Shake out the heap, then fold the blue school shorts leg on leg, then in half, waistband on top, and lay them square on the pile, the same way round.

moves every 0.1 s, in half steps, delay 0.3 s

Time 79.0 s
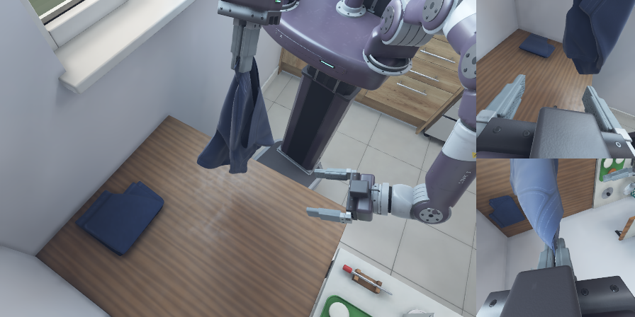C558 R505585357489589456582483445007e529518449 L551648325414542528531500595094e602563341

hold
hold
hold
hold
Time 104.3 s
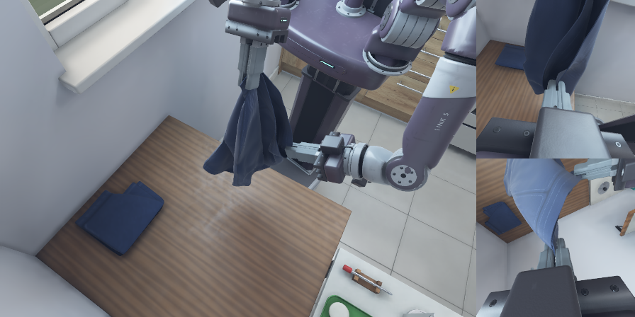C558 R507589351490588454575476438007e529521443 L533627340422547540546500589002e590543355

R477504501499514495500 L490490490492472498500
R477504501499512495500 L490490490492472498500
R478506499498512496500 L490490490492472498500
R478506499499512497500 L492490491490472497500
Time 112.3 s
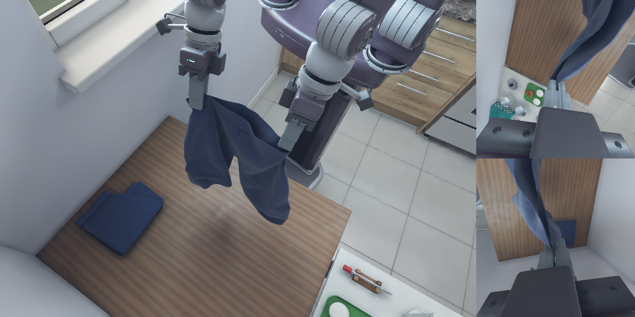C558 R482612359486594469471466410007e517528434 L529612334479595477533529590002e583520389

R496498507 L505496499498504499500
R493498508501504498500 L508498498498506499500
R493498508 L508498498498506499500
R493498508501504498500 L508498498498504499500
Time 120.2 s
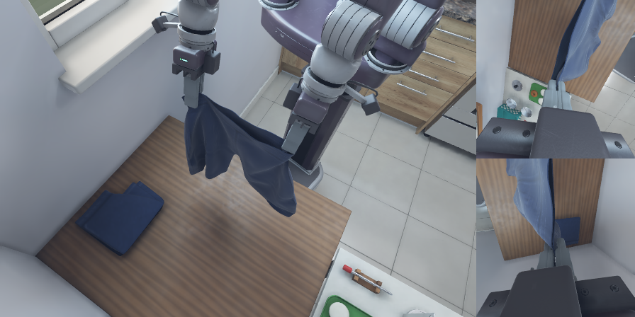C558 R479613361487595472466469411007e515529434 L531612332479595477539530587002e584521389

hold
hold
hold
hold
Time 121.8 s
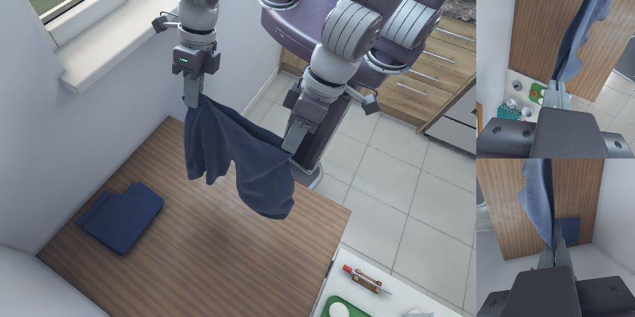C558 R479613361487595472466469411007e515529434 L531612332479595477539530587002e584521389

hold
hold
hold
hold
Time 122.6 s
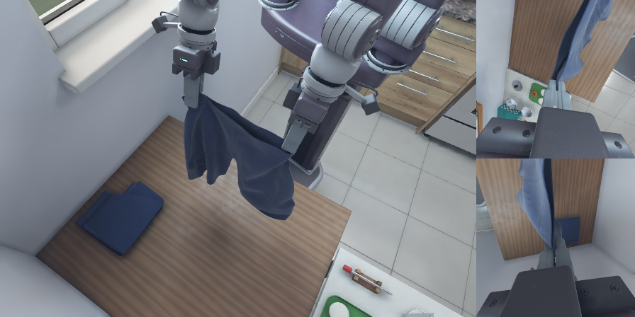C558 R479613361487595472466469411007e515529434 L531612332479595477539530587002e584521389

hold
hold
hold
hold
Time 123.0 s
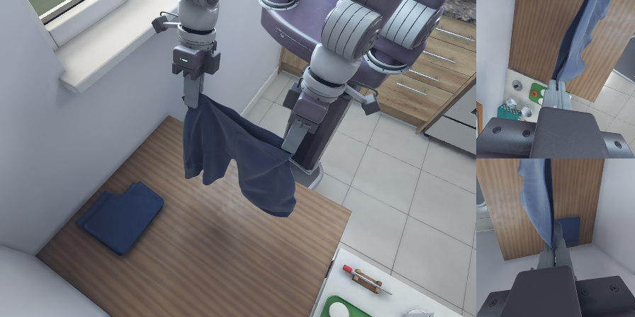C558 R479613361487595472466469411007e515529434 L531612332479595477539530587002e584521389

hold
hold
hold
hold
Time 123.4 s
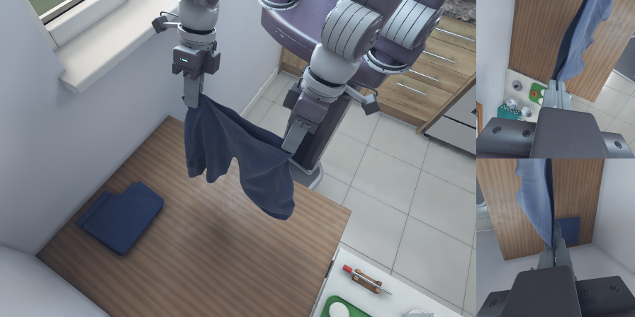C558 R479613361487595472466469411007e515529434 L531612332479595477539530587002e584521389

hold
hold
hold
hold
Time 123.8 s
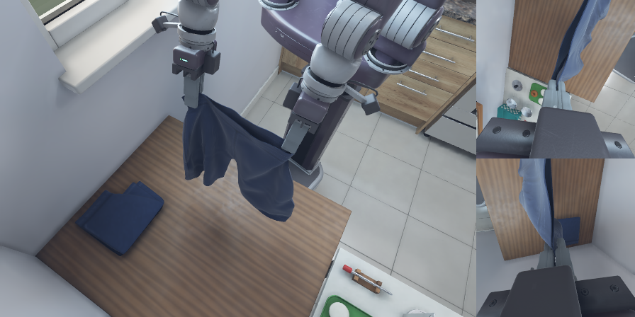C558 R479613361487595472466469411007e515529434 L531612332479595477539530587002e584521389

hold
hold
hold
hold
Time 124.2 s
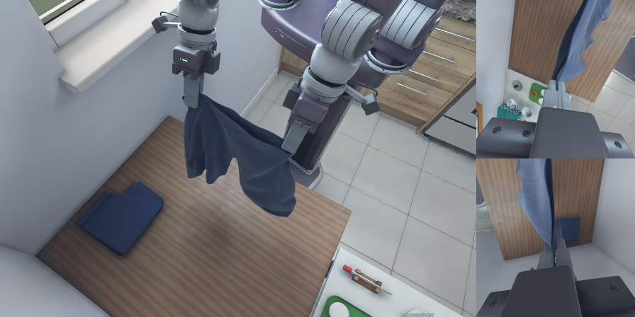C558 R479613361487595472466469411007e515529434 L531612332479595477539530587002e584521389

hold
hold
hold
hold
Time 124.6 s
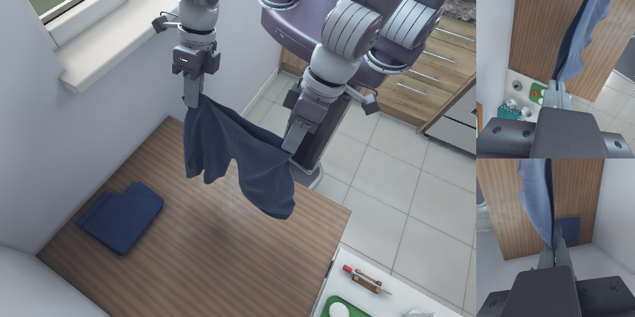C558 R479613361487595472466469411007e515529434 L531612332479595477539530587002e584521389

hold
hold
hold
hold
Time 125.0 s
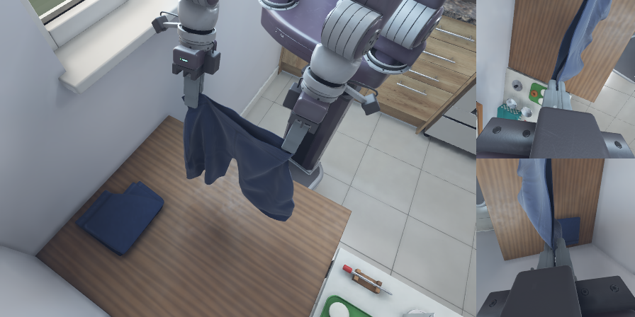C558 R479613361487595472466469411007e515529434 L531612332479595477539530587002e584521389

hold
hold
hold
hold
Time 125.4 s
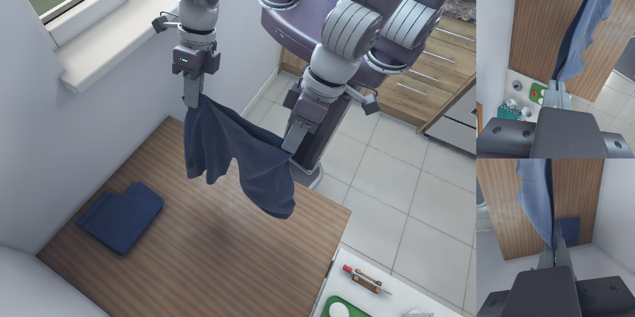C558 R479613361487595472466469411007e515529434 L531612332479595477539530587002e584521389

hold
hold
hold
hold
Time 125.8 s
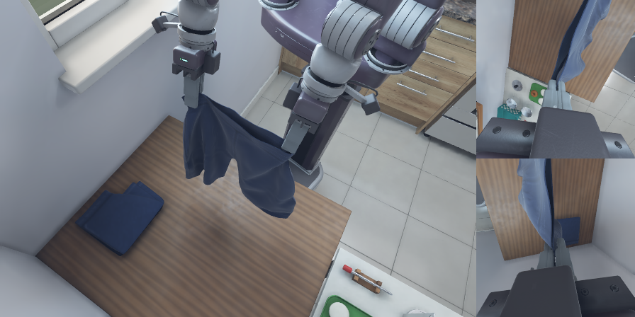C558 R479613361487595472466469411007e515529434 L531612332479595477539530587002e584521389

hold
hold
hold
hold
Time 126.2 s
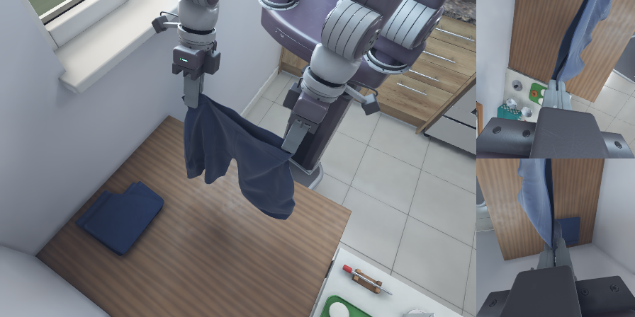C558 R479613361487595472466469411007e515529434 L531612332479595477539530587002e584521389

hold
hold
hold
hold
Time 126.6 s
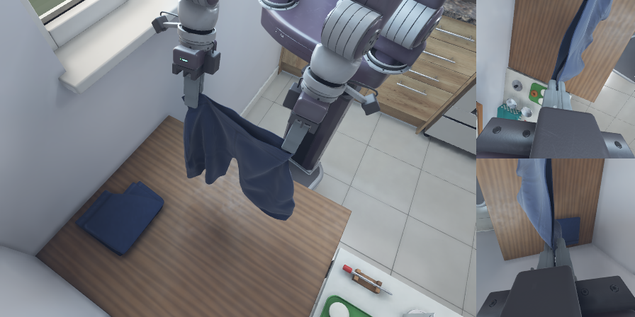C558 R479613361487595472466469411007e515529434 L531612332479595477539530587002e584521389

hold
hold
hold
hold
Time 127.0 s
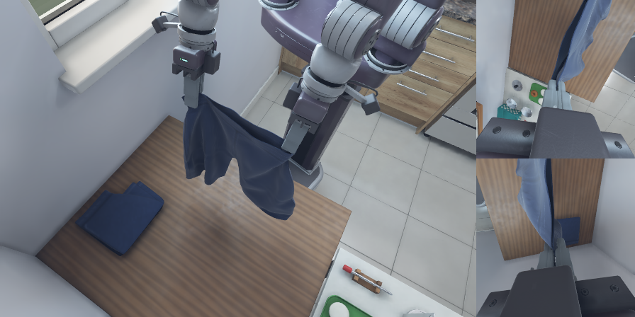C558 R479613361487595472466469411007e515529434 L531612332479595477539530587002e584521389

hold
hold
hold
B504506505
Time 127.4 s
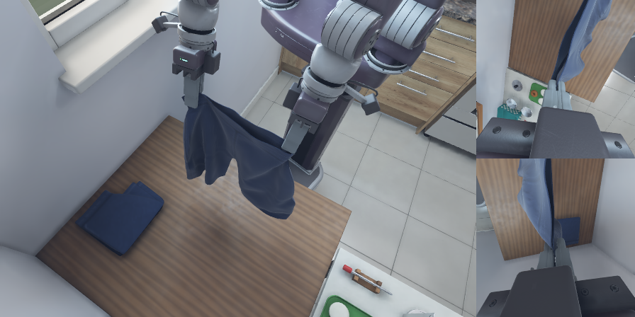C558 R479613361487595472466469411007e515529434 L531612332479595477539530587002e584521389

B511518514
B519531524
B525540531
B528545535
B526543533
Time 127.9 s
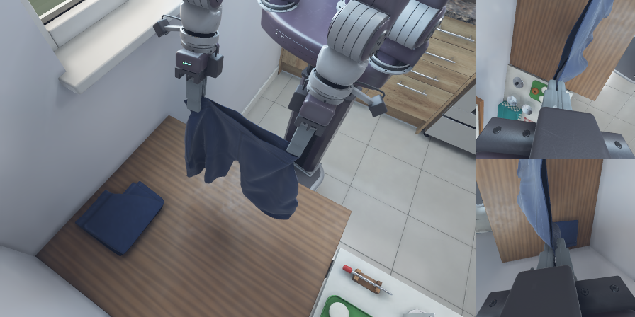C558 R482612355488595471468468411007e517529429 L535611328480595475537531588002e586521385

B521535527
B513521517
hold
hold
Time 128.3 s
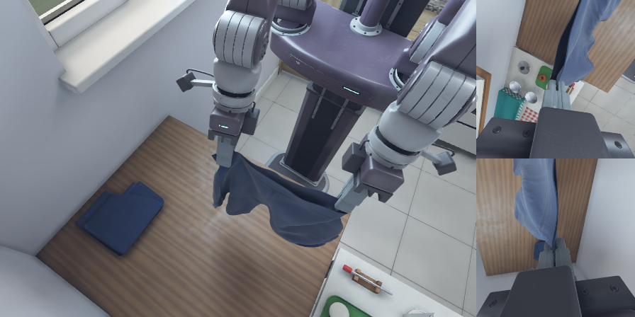C558 R502613319490595471478470407007e527529398 L557613297482595475528529592002e601520363

hold
hold
hold
hold
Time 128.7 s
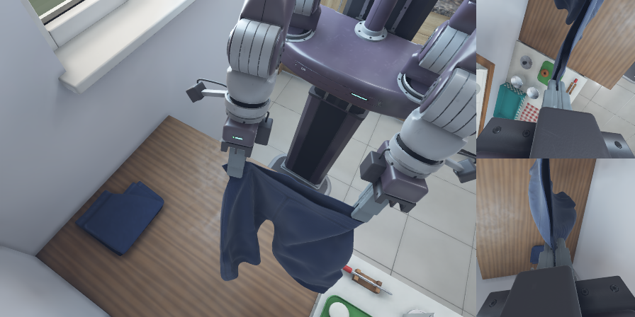C558 R503612320491595470479469407007e529528397 L558612299483595474527530591002e603520362

hold
hold
hold
hold
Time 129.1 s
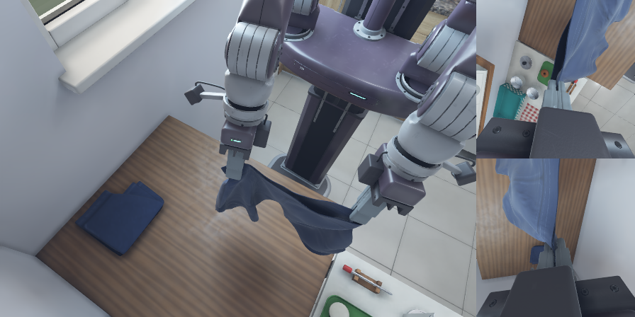C558 R503613317491595471479469407007e528529395 L558613297482595474527530592002e602521361

hold
L501502498
R503510499e500512500 L503510499e498512499
R503526502e500530500 L501526503e500528500
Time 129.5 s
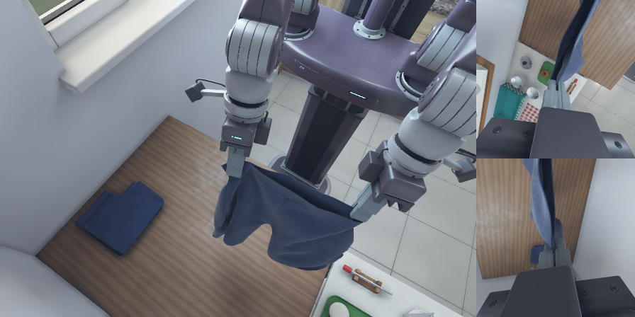C558 R503612319491595470479469407007e528529396 L558612298483595474527530591002e602521361

R501540505e500542500 L501538505e500542500
R500544504e499546497 L501544505e499546497
R499542502e499544497 L501542503e499544497
R501532503e500538500 L501532503e500540500
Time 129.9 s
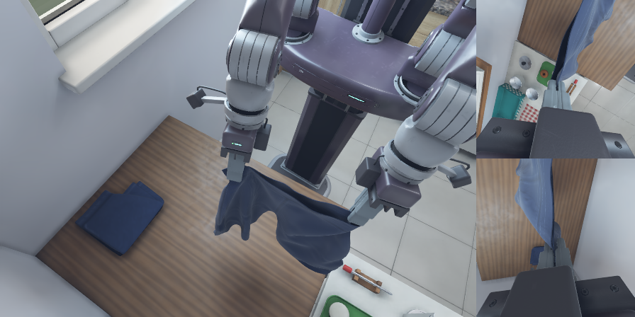C558 R503618318491595470479469407007e528534396 L558618298482595474527530592002e602526361

R501514503e499522502 L502514501
L501500503
hold
hold
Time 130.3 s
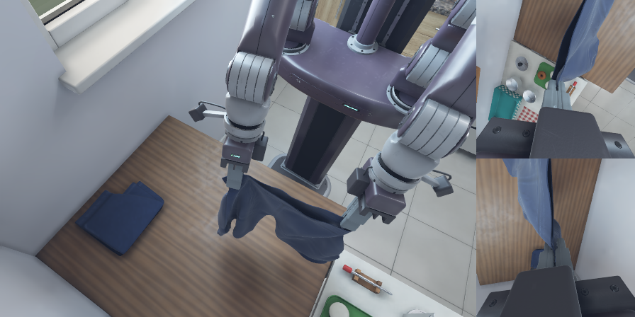C558 R503625318491595470479469407007e528541395 L558625298483595474527530592002e602532361

hold
hold
hold
hold
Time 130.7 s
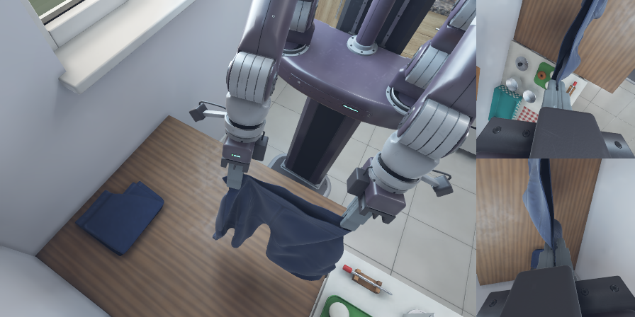C558 R503625319491595470479469407007e528542396 L558625298482595474527530592002e602533361

hold
hold
hold
hold
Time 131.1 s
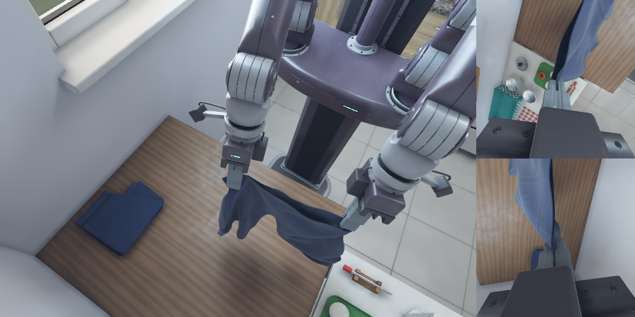C558 R503625318491595470479469407007e528542396 L558625298482595474527530592002e602533361

hold
hold
hold
hold
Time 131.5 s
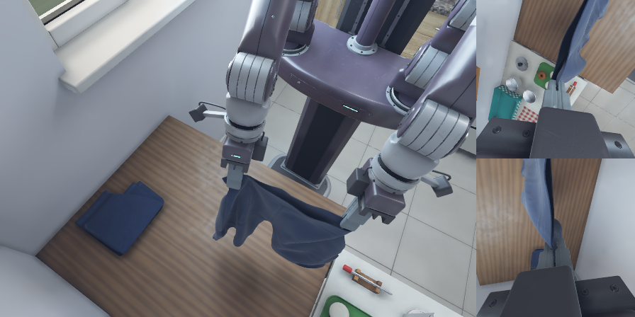C558 R503625318491595470479469407007e528542396 L558625298482595474527530592002e602533361

hold
hold
hold
hold
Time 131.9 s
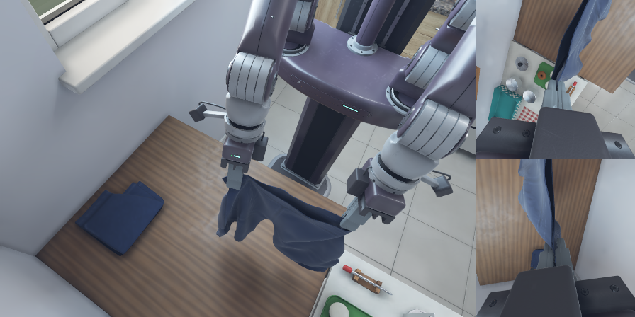C558 R503625318491595470479469407007e528542396 L558625298482595474527530592002e602533361

hold
hold
hold
hold
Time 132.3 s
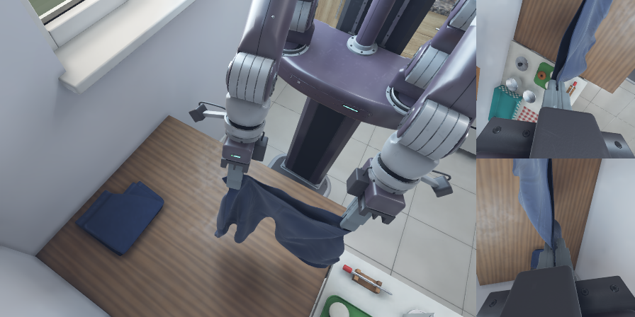C558 R503625318491595470479469407007e528542396 L558625298482595474527530592002e602533361

hold
hold
hold
hold
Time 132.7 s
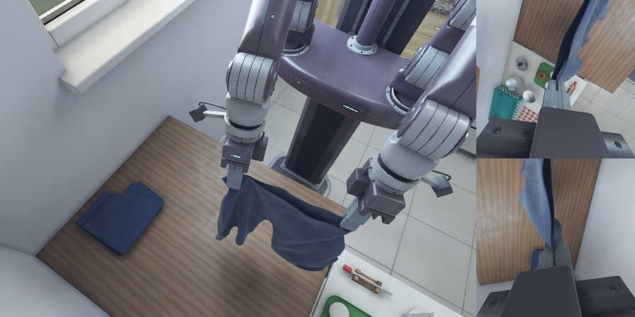C558 R503625318491595470479469407007e528542396 L558625298482595474527530592002e602533361

hold
hold
hold
hold
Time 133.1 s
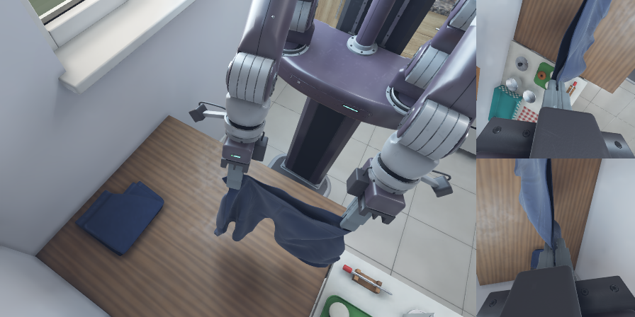C558 R503625318491595470479469407007e528542396 L558625298482595474527530592002e602533361

hold
hold
hold
hold
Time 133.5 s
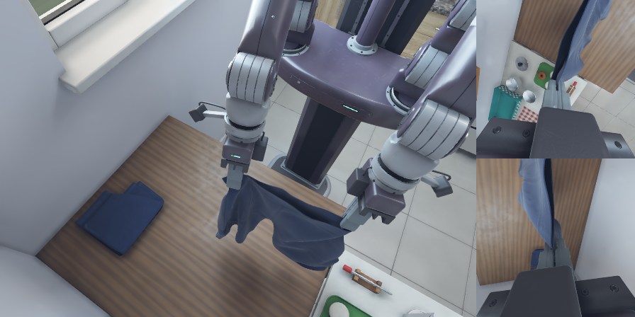C558 R503625318491595470479469407007e528542396 L558625298482595474527530592002e602533361

hold
hold
hold
hold
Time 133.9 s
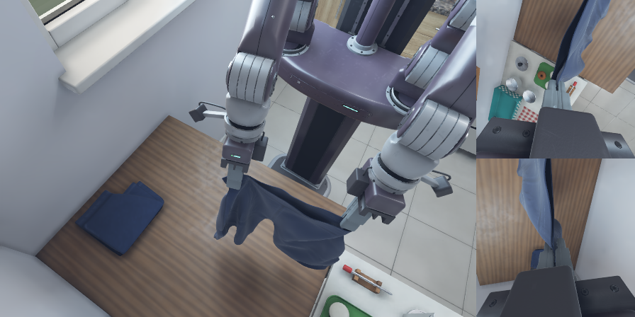C558 R503625318491595470479469407007e528542396 L558625298482595474527530592002e602533361

hold
hold
hold
hold
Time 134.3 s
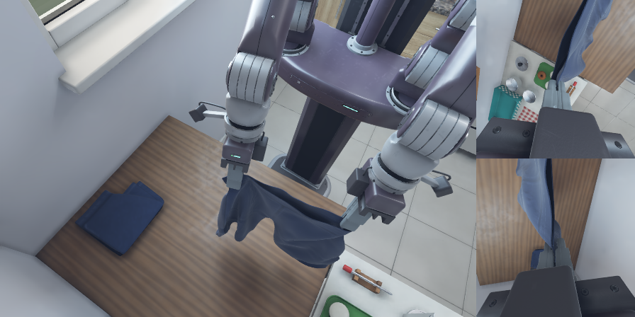C558 R503625318491595470479469407007e528542396 L558625298482595474527530592002e602533361

hold
hold
hold
hold
